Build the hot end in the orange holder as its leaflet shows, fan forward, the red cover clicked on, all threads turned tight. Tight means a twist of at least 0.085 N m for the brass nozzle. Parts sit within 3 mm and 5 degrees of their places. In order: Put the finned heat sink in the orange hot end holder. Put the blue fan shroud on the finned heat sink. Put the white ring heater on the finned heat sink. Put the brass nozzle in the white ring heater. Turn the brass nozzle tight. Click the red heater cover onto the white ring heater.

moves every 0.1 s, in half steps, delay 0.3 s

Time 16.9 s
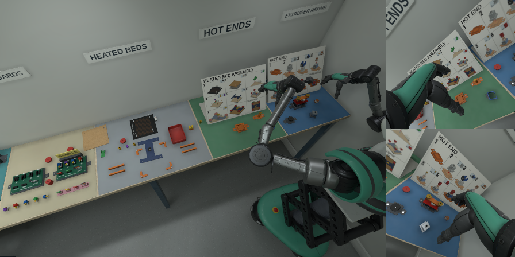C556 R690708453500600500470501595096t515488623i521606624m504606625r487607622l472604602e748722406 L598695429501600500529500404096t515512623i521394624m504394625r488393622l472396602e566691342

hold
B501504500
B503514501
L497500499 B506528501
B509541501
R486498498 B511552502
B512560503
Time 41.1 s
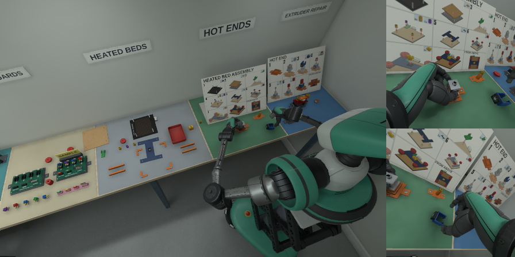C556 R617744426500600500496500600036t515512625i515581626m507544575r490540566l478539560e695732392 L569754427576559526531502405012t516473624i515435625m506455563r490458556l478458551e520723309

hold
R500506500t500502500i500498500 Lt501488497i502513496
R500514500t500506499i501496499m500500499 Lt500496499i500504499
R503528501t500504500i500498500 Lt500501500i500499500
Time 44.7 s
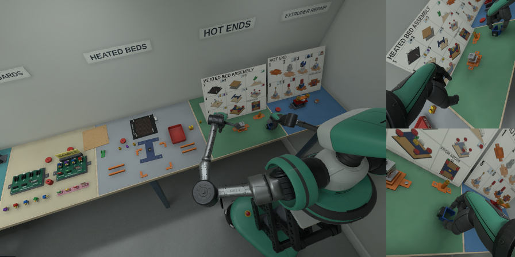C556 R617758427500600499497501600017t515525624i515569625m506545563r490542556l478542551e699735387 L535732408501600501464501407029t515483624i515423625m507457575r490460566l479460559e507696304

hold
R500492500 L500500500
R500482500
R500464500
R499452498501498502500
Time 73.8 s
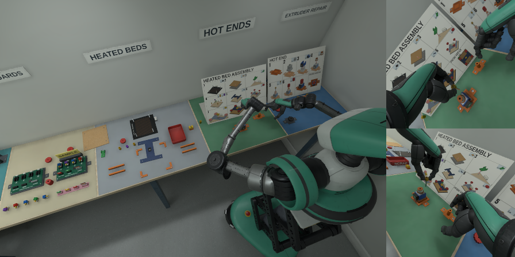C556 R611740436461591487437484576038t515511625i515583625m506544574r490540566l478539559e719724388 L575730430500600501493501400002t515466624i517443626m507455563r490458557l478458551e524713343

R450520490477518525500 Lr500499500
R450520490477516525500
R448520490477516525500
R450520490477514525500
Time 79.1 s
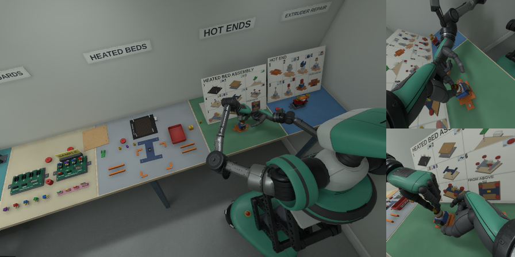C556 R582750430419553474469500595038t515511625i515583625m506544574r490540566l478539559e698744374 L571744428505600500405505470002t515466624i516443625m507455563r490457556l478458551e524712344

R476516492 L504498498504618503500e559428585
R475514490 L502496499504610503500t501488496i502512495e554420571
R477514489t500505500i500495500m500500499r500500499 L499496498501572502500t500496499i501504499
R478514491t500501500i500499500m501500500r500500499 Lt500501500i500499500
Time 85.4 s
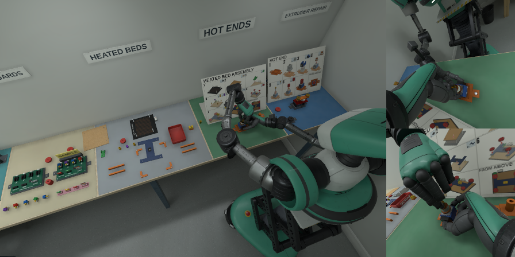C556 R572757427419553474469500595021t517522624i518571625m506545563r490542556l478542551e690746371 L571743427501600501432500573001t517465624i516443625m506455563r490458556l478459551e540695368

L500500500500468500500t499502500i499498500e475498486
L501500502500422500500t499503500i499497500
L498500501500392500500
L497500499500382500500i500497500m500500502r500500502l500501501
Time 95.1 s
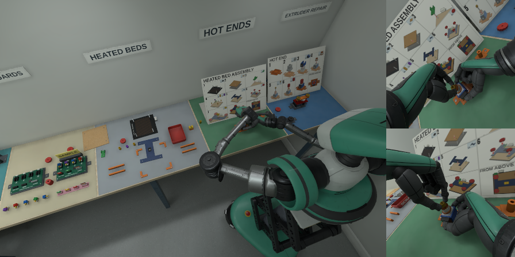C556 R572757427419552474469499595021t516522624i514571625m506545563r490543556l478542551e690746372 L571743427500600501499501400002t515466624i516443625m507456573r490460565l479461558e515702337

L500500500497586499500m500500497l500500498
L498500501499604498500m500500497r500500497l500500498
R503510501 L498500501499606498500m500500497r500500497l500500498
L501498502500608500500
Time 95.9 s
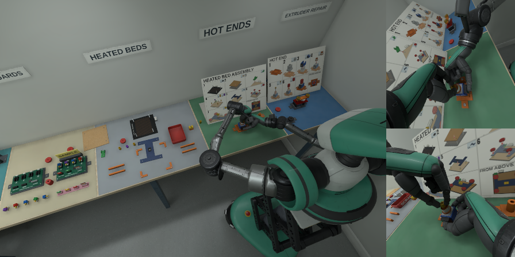C556 R572757427419552474469499595021t516522624i514571625m506545563r490543556l478542551e690746372 L571743427499600500412499452001t516465624i516442626m507456566r490460558l479460553e517701341

L500500500499618498500
L500500500500618500500e578464588
Rt500534488 L502500499498618501500t500484494i503517493r500499499l500499500
L500500500498586501500t500493498i501508498e562468556
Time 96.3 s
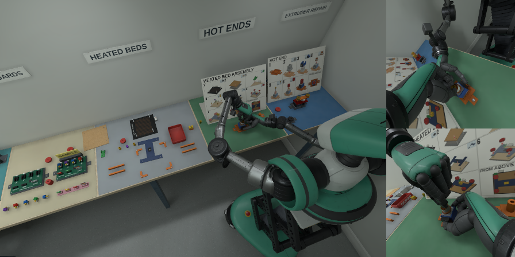C556 R572757427419552474469499595021t516522624i514571625m506545563r490543556l478542551e690746372 L571743427500600501402500521001t516465624i516442626m507455563r490459557l478459551e525700354

L501500502498544501500t501500500i500499500r500501500l500501500
L500500500t500501500r500501501l500501500
Lt500501500i500498500
L501500502500466500500t500502500i500498500
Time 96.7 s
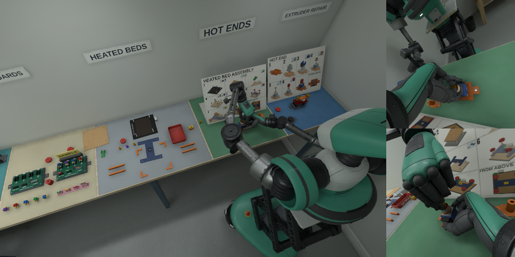C556 R572757427419552474469499595021t516522624i514571625m506545563r490543556l478542551e690746372 L571743427501600500437500578002t516466624i516442626m507455563r490458556l478458551e540694368

L501500502500422500500t500503500i500496500
L498500501500392500500i499497500
L498498501500384500500t499501500i499497500m500500502r500500502l501501502e415518417
L500498500500382500500m500501506r500500504l501501505
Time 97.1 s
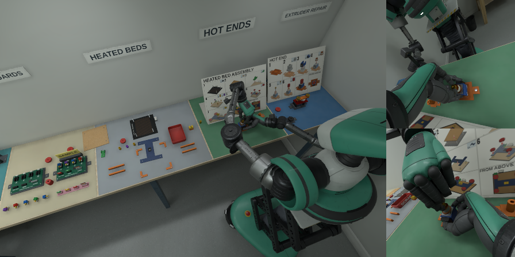C556 R572757427419552474469499595021t515522624i514571625m506545563r490543556l478542551e690746372 L571743427500600501428500570006t517468624i516439626m507455563r490459557l478459551e539694368

L500498500499380498500t499500500m500501504r500501503
L501500502501382497500m499501507r500500506
L501500502504384498500r500500504l500500502e449488423
L501498502502390499500m499500505l500500502
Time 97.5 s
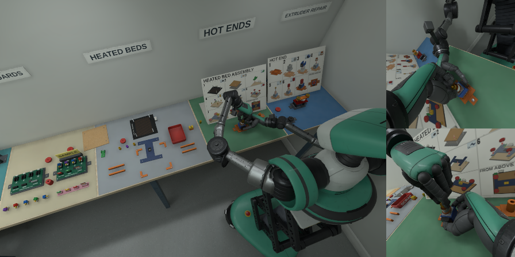C556 R572757427419552474469499595021t515522624i514571625m506545563r490543556l478542551e690746372 L571743427499600500400499497009t516470624i515436626m507456567r490459560l479460554e524698353

L502498499502394499500r500500502e477496455
Rt499534488 L503500501502396499500m500500502l500500502e497532472
L502502499502390499500e515558490
L501500502502400499500m500500501
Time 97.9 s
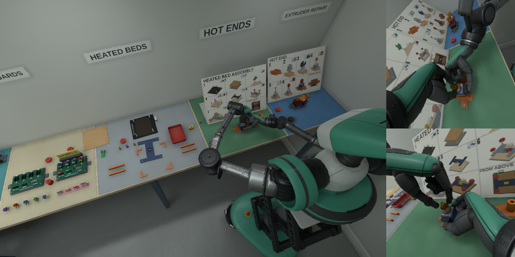C556 R572757427419552474469499595021t515522624i514571625m506545563r490543556l478542551e690746372 L571743427500600499433499426009t515470624i515436626m506457572r490460564l478460557e514696338

L499498503503440501500
L499500503l501501501
hold
hold
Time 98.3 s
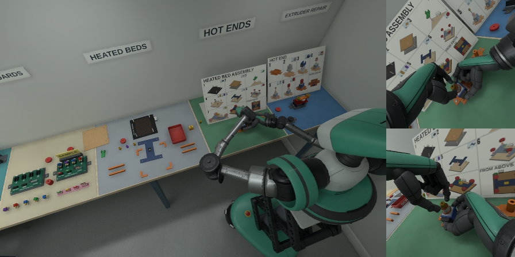C556 R572757427419552474469499595021t515522624i514571625m506545563r490543556l478542551e690746372 L571743427501600501498501400009t515470624i515436626m506457574r490460566l478460559e516705336

L500500500500500500500
Lt500499500i501504500
Lt500495500i501507500
L501502502498502501500i501507500
Li501507499
hold
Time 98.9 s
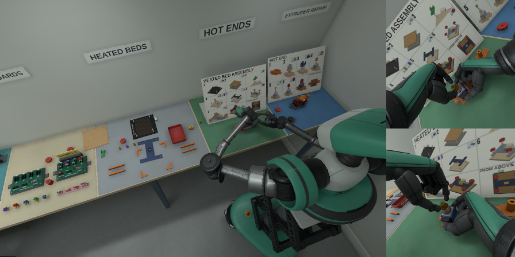C556 R572757427419552474469499595021t515522624i514571625m506545563r490543556l478542551e690746372 L571743427500600501499501400008t516469624i515437626m506457574r490460566l479461560e516705336

Lt500491497i501510496m500500499r500500499l500499498
Lt501484494i502517493m500500497r500500497l500500497
L500500500t502481493i503519492l501500497
L500500500500504500500m500500497r500500497l501500497
L500500500500536500500m500500497r500500497
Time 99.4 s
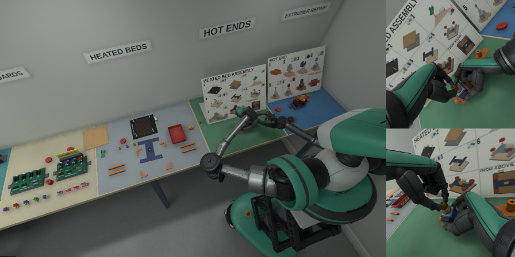C556 R572757427419552474469499595021t515522624i514571625m506545563r490543556l478542551e690746372 L571743427500600500498500400002t515466624i516443626m506456573r490460565l479461558e516705337

L500500500499576498500t501483494i503518493m500500497l500500498
L500500500499602498500m500500497r500500497l500500498e487476493
L498500501500606500500t502483494m500500497l500500498
L498498501500608500500i503519492m500500497r500499497l500499498
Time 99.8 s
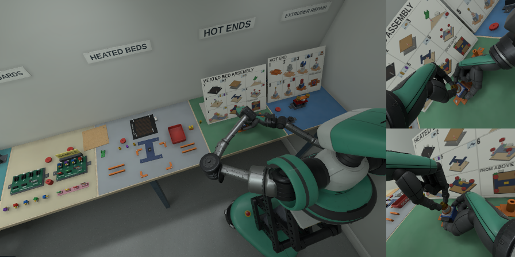C556 R572757427419552474469499595021t515522624i514571625m506545563r490543556l478542551e690746372 L571744427500600500482500402001t515465624i516443625m506456570r491460561l479461555e515704336

L501498502499612498500m500500497l500499498
L501500502499616498500m500500497
L500498500499618498500r499499499l500499499
L500500500499618498500e563486589
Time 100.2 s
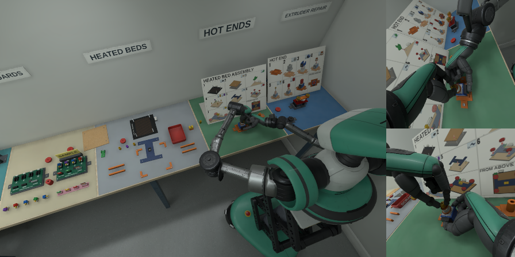C556 R572757427419552474469499595021t515522624i514571625m506545563r490543556l478542551e690746372 L571743427499600500414500448001t516465624i516443626m506456566r491459558l479460553e517702340

L500500500499618498500m500499498r499499499l500499499
Rt498534488i506465486 L500500500500616500500e577466586
L500500500501616502500
L500498500501592502500t500491497i502509497m500500501e561462559
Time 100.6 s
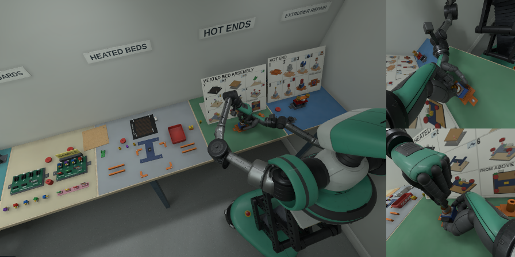C556 R572757427419552474469499595021t515521624i514571625m506545563r490543556l478542551e690746372 L571743427501600500402501518001t516466624i516443625m506456564r490459557l478459552e525701353

L500500500498550501500t499500500i500501500m500501501
L498500501499516503500t499501500i500499500
L498500501501504502500t499502500i499499500
L499502503501476502500t500502500i500498500e481492489
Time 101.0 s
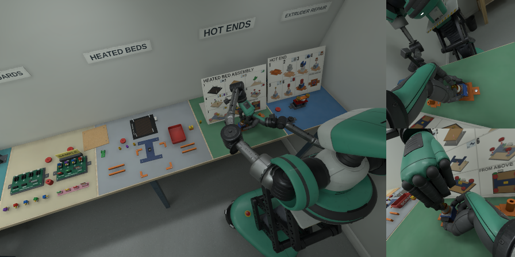C556 R572757427419552474469500595021t515522624i517571625m506545563r490543556l478542551e690746371 L571743427501600500438501579003t517466624i516442626m506455563r490458556l478459551e541694369

L499502503500432500500t500503500
L499500503500396500500i500497499
L498500501500382500500t500501500
L498498501502380499500i499497500m500500501r500501501l500501501
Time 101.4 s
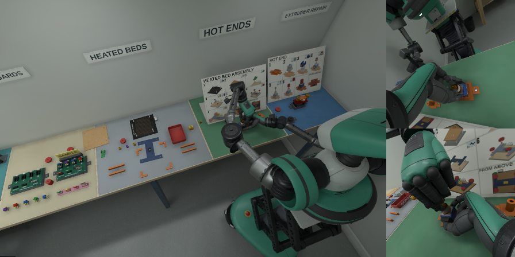C556 R572757427419552473469500595021t515522624i517571625m506545563r490543556l478542551e690746371 L571743427500600500425500566006t516469624i516439626m506456564r490458556l478459551e537693366

Rt499534488i503466486 L498498501502380499500t499500500m500500502r500500503l500500503
L498498501501384497500m500501507r500501504l500501503e435496412
L501498502501388497500m500500505r500501507l501502506
L501500502502392499500m500500503
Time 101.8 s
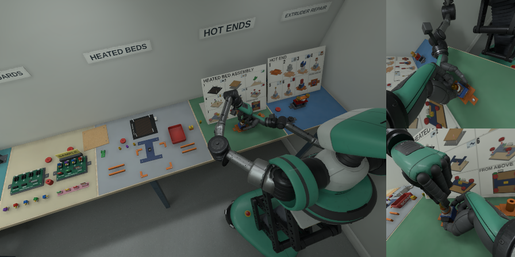C556 R572757427419552474469500595021t515522624i517571625m506545563r490543556l478542551e690746371 L571743427499600500401499490009t516470624i515436626m506456564r490459558l478459552e521698350

L503500501504396498500m500500502r500500504l500500503
L502500499504400498500t500498500i501504500m500500505r500500503l500500502e490516467
L500500500502396499500t500495500i501507500e506544486
Rt500534488 L498502501500392500500
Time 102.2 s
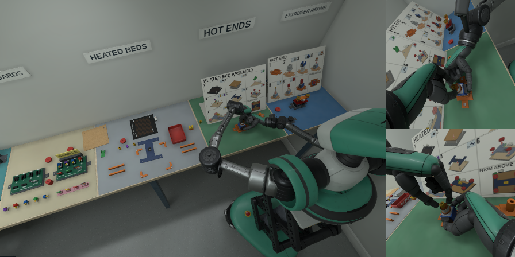C556 R572757427419552473469500595021t515522624i517571625m506545563r490543556l478542551e690746372 L571744427499600499435499424009t515470624i515436626m507456569r490460564l478461558e513695337

L499500503502422499500t500496500i501507499
Lt500498499
Lt501490497i501510496m500500499r500499498l501500499
Lt502483494i502516494m500500497r500500497l501500497
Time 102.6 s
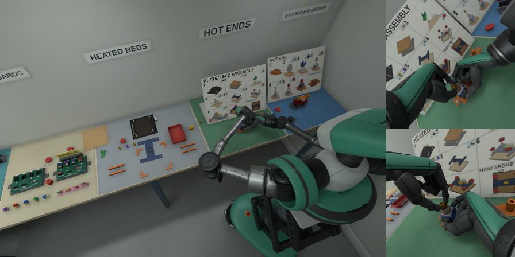C556 R572757427419552474469500595021t515522624i517571625m506545563r490543556l478542551e690746372 L571744427501600500496500400004t515467625i516441626m507456574r490460566l478461559e515702336

Lt503481493i503518492
L501498502500504500500t503481493i503518493m500500497r500500497
L501498502498536501500m500500497r500500497l501499498
L500498500498576501500m500500497l501499498
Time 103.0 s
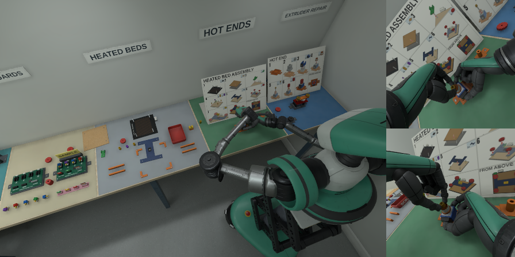C556 R572757427419552474469500595021t515522624i517571625m506545563r490543556l478542551e690746372 L571744427501600500499500400002t514466624i516443625m507456572r490460564l479461557e515702337

L500498500500600500500m500500497r500500497l501499498
Rt501534488 L500498500499604498500m500500497l500500498
L501498502499604498500
L501498502499606498500m500500497r500499497l500500498
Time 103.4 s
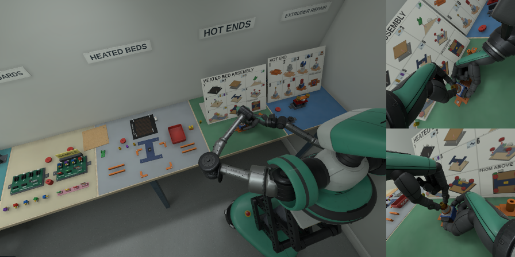C556 R572757427419552474469500595021t515522624i517571625m506545563r490543556l478542551e690746372 L571744427500600500457500410001t516466624i516443626m507456568r490460561l479460555e514700335

L501498502499610498500
L500498500500616500500
L500498500500618500500m500499498r500499499l500499499
L500500500500618500500e568476589
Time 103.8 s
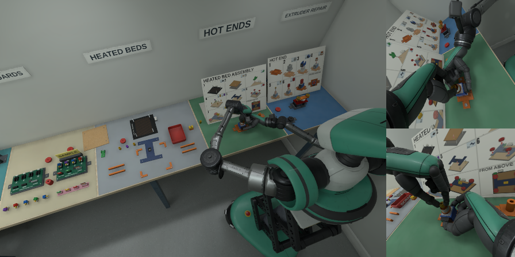C556 R572757427419552474469500595021t516522624i517571625m506545563r490543556l478542551e690746372 L571744427500600500407500463001t516466624i516443626m507456565r490459558l479460552e518701344

L500498500500616500500
L499498498500616500500t501483494r499499499l500499499
L499500498498600501500t500489497i502512496r500499499e572466562
L498500501499560503500t500498499i500502499r500501500l500501500
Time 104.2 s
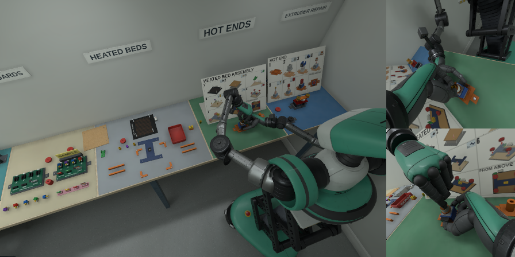C556 R572757427419552474469500595021t516522624i517571625m506545563r490543556l478542551e690746372 L571744427501600501410500543002t516465624i516443626m507455563r490458557l478459551e531698361

Lt500501500i500499500r500501501l500501501
L497500499501504502500t500501500i500498500
L498500501500484500500t500502500i500498500
L500500500500442500500t500502500i500498500
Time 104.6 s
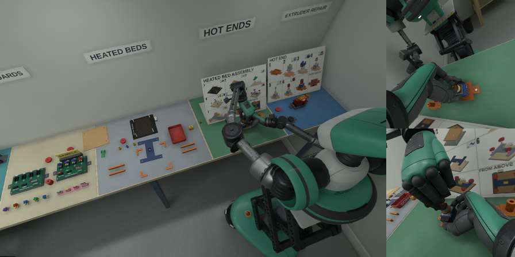C556 R572757427419552474469500595021t516522624i517571625m506545563r490543556l478542551e690746372 L571744427501600500439500579004t516467624i516441626m507455563r490459557l478459551e541693369

L500500500500402500500t500503500i499497500e427520441
L498500501500384500500t500501500i499496500m500500502r500500502l501500501
L498498501500382500500m500502503l501501502
L500500500500382500500m500501503l501501504e424510408
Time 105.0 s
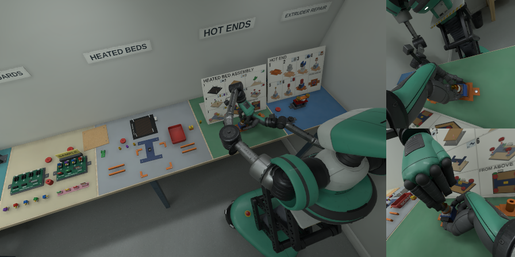C556 R572757427419552473469500595021t516521624i517571625m506545563r490543556l478542551e690746372 L571744427500600500415500553008t516469624i516439626m507455563r490459557l478459552e534696363

Rt502534488 L500500500502382499500t499500500m500502505r500500502l500501503
L500500500502384499500m499500507r500502504
L500500500502388499500l500500502
L500498500504394498500m500499504r500501503
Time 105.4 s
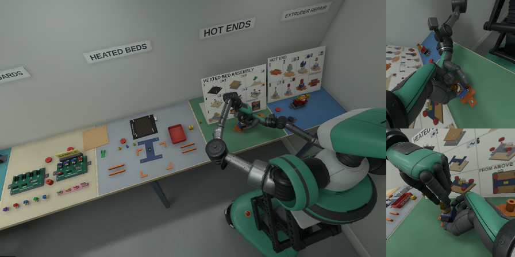C556 R572757427419552474469500595021t516522624i517571625m506545563r490543556l478542551e690746372 L571743427499600500403499474009t516470624i515436626m507456567r490459560l479460555e519698346

L502500499504400498500m500500502r500500502e487510466
L504502498502396499500m500500502r500500502l500500502e507546483
L501502502502390499500r500500502e521558505
L499498503502418499500
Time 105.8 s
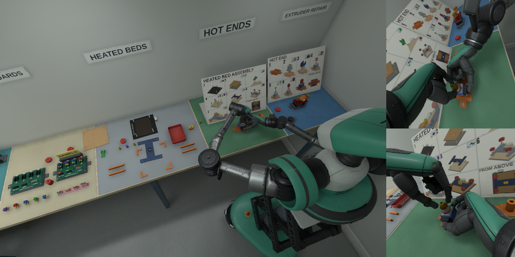C556 R572757427419552474469500595021t517522624i517571625m506545563r490543556l478542551e690746372 L571743427500600500447500415009t515470624i515435626m506456573r490461564l478460557e513697335

L499498503502462499500r500499501l501500501
hold
hold
hold
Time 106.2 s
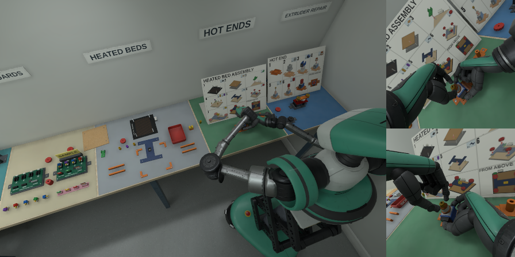C556 R572757427419552474469500595021t517522624i517571625m506545563r490543556l478542551e690746372 L571743427501600501499501400009t515470624i515435626m506457574r490461565l478461559e516705336

hold
Lt500496500i501507499
L500500500498502501500
Lt500496500i501507499
Lt500496500i500501500
Lt500497499i500504499
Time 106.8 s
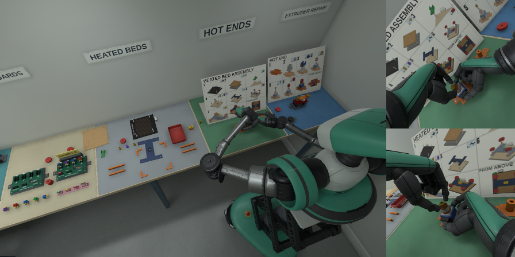C556 R572757427419553474469500595021t517522624i517571625m506545563r490543556l478542551e690746372 L571744427500600500498500400004t515467624i516440625m506457574r490460566l479461559e516705336

Lt501491497i502511497m500500497r500499498l500500499
Lt502484494i503517493r500500497l500500497
L500500500500508500500t502483494i503518493m500500497
L500500500500544500500t502483494i503518493m500500497r500500497
L500500500500584500500m500500497r500500497l501499498
L500500500499604498500m500500497l501499498e491476496
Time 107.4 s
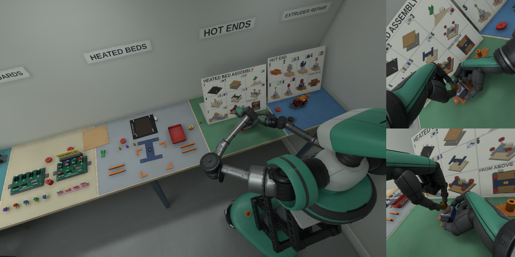C556 R572757427419552474469500595021t517521624i517571625m506545563r490543556l478542551e690746372 L571744427500600500497500400001t515465624i516442625m506456572r490460564l479460557e516705336

L501500502499606498500m500500497r500500497l501499498
L501500502499608498500m500500497l500500498
L501500502499612498500
L500500500500616500500m500500497r500499498l500500498
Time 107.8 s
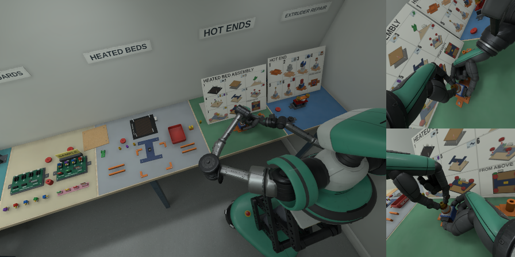C556 R572757427419553474469500595021t517521624i517571625m506545563r490543556l478542551e690746372 L571744427500600500444500417001t515465624i516442625m506456569r490460561l479460555e515701336

L500498500500618500500
L500500500499618498500e563482589
L500500500499618498500m500499498r499499498l500499499
L500500500500616500500
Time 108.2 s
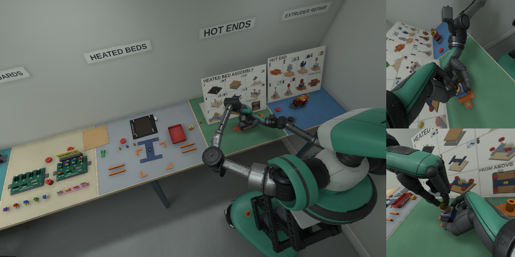C556 R572757427419553474469500595021t517521624i517571625m506545563r490543556l478542551e690746372 L571743427500600500402500481001t515465624i516442625m506456565r491459558l479460552e523702349

L500500500501614502500t501484495i503516494e578462575
L500500500501584502500t500493498i501507498r500500501
L500500500501542502500t499500500i500499500m500501501l500501501e526474525
Lt500501500
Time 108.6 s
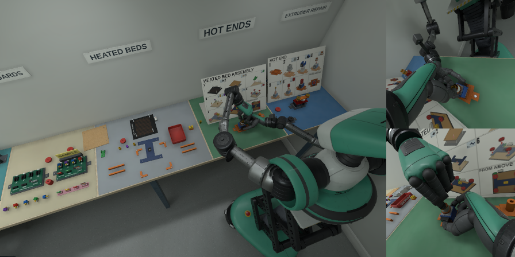C556 R572757427419553474469500595021t517521624i517571625m506545563r490543556l478542551e690746372 L571744427501600500419501559002t516465624i516443625m507455563r490458556l478459551e538696366

Lt500501500i500498500
L498500501499468503500t500502500i500498500e477500485
L499500503499424503500t500502500i500497500
L498500501500392500500
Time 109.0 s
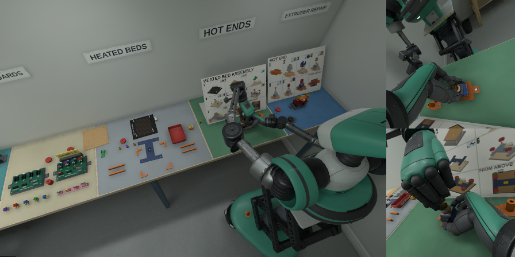C556 R572757427419553474469500595021t517521624i517571625m506545563r490543556l478542551e690746372 L571743427501600501439500579004t516467624i516441625m507456564r490458557l478459552e541693369

L497500499502382499500i499497500m500500502r500500502l501500501
L497498499502380499500m500500504r500500503l500500503
L499498503502380499500t499500500r500501504l500501503e427504409
L499498503502384499500m500502505r500500502
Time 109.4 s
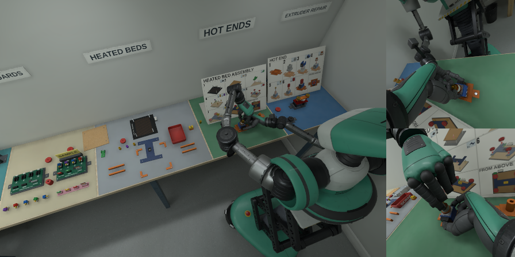C556 R572757427419552474469500595021t517521624i517571625m506545563r490543556l478542551e690746372 L571744427499600500411499546007t516469624i516439625m507456564r490458557l478459552e532695362

L500498500502388499500m500502504r500500502l501502503
L500500500504394498500t500501500m500501504r500500502l501501503
L500500500504398498500
L502500499502400499500t500496500i500504500m499498503r500501504l500500503e493520472
